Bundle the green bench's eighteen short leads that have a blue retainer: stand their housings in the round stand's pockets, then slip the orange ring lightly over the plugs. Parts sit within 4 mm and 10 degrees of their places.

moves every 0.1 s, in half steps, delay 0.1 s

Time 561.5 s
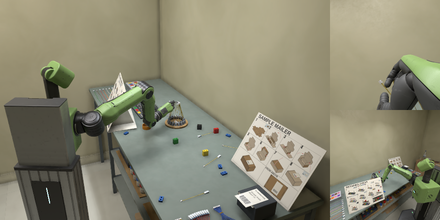C524 R509696711526519595581443489006t517532607i518561608m507544572r490540565e472642633

Rr500500501
hold
hold
R497500495
R494500482502502501500
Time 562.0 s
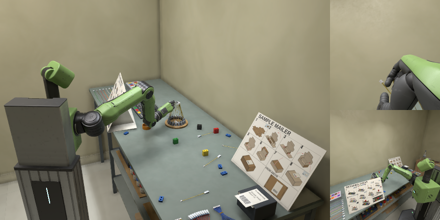C524 R509696711526519595581443489006t517532606i518562608m507544574r490540566e472642633

R494498474503504503500
R492498469504504501500
R491494468503506500500
R490488462506506500500
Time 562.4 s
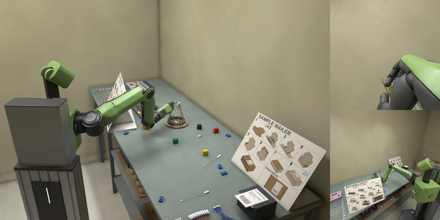C524 R507695705528517594582444486006t517532606i518562608m507544574r490540566e474641631

R490474460510508501500
R491454461516508500500
R501436477525504508500
R519426503535498517500
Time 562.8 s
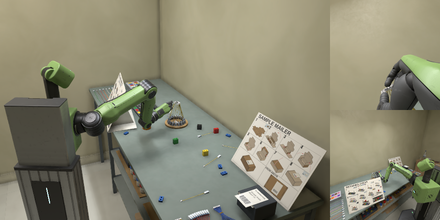C524 R506688697533509594581446476006t517532606i518562608m507544574r490540566e477638626

R533422520541492522500
R540422524544490525500
R540422521546488526500
R541420517544486525500
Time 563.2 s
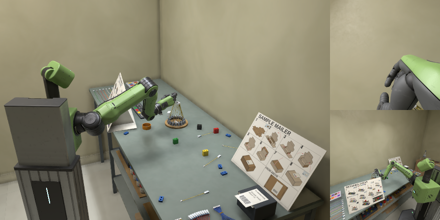C524 R513670701528485595590470469006t517532606i518562608m507544574r490540566e479633621

R542418513544486525500
R543416508544486525500
R543416503544486525500
R543416500544486525500
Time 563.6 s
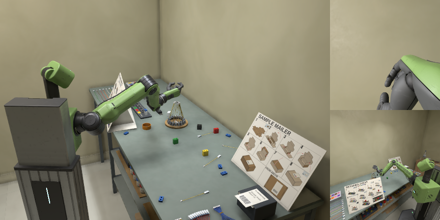C524 R522652703524459588596498473006t517532606i518562608m507544574r490540566e479628617

R544416495544486525500
R545416491543484524500
R544416485543484524500
R543416481544484522500
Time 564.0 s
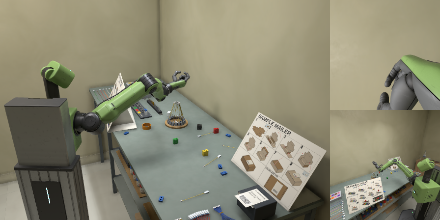C524 R531633702524437574597522487006t517532606i518562608m507544574r490540566e480625613

R544418477544484522500
R542420476544484522500
R538430475538484520500
R529444475531488516500
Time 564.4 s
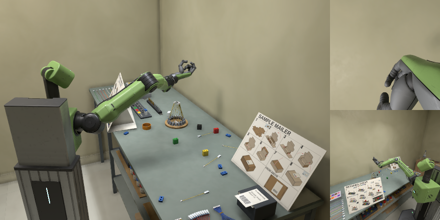C524 R541615696528420553592538509006t517532606i518562608m507544574r490540566e480622608

R520462483521492510500
R509484492
hold
R498502499500500500500
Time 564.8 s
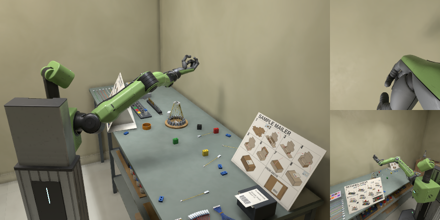C524 R544608693531416544589542519006t517532606i518562608m507544574r490540566e480620606

R498500499
B500500503
B500500511
B500500524
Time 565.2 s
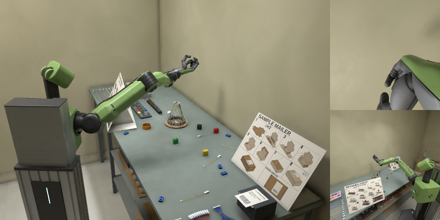C524 R544608694531416544588542519006t517532606i518562608m507544574r490540566e480620606

R496500504 B500500537
B500500548
R497500503 B500500557
B500500565
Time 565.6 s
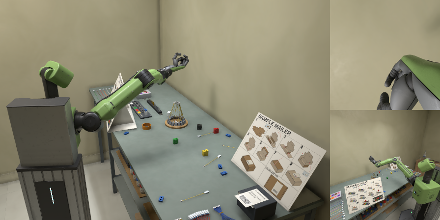C524 R530608710526416547586542528006t517532606i518562608m507544574r490540566e475620617

R497500500 B500500572
R496500501 B500500577
B500500579
B500500578
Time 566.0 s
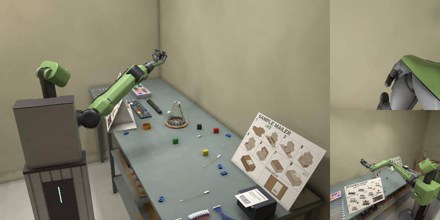C524 R490608744514416552577542547006t517532606i518562608m507544574r490540566e461620638

B499500576
B499500572
B500500567
B500500558
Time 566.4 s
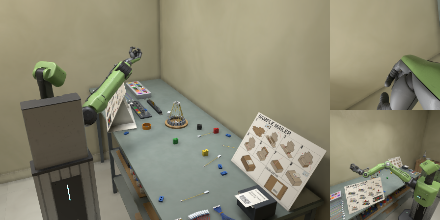C524 R446608766502416554565542563006t517532606i518562608m507544574r490540566e441620656

B500500548
R502498500 B500500537
R504498497 B500500526
R502498500 B499500513
